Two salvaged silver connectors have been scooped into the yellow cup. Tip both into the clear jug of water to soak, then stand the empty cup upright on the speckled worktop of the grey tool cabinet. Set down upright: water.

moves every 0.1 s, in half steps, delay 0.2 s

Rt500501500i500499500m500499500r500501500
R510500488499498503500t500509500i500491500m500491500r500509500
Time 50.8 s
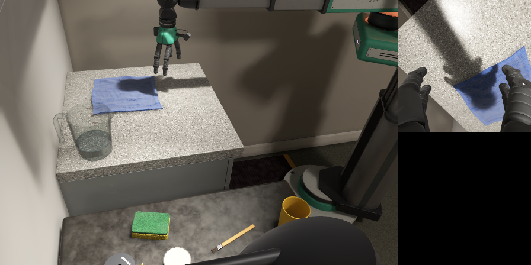C539 R478647533500600500470500404126t518426647i518574647m482574647r482426647e502585538

R524500469499496503500t500512500i500488500m500488500r500512500
R542500446498492505500t500511500i500489500m500489500r500511500
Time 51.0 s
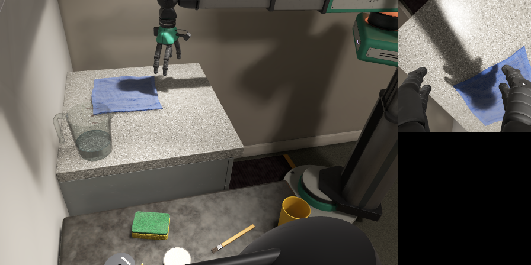C539 R479647532499600500471500404125t518429647i518570647m482570647r482430647e503585538

R552500432498490508500t500507499i500491499m500491499r500509499
R561498422497486511500t500506500i500496500m500496500r500504500
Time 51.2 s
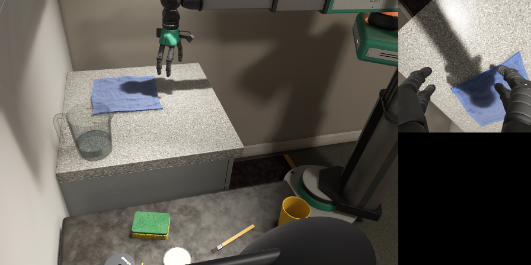C539 R483647527498600499474499404108t518438647i518562647m482562647r482438647e509585533

R564498416495484512500i500497500m500497500r500503500
R566496415494482514500t500504502i500486501m500486501r500515501
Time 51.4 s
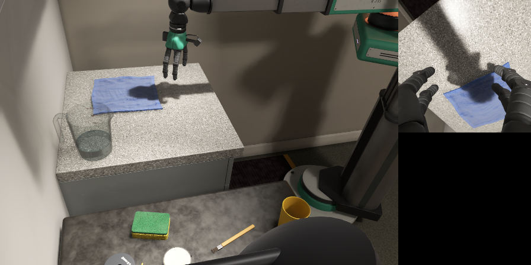C539 R489646518494600498479497402099t518442647i518557647m482557647r482443647e517585527

R566496415495482516500t500499500i500498500m500498500r500502500
R568494414493480517500t500506500i500490500m500490500r500510500
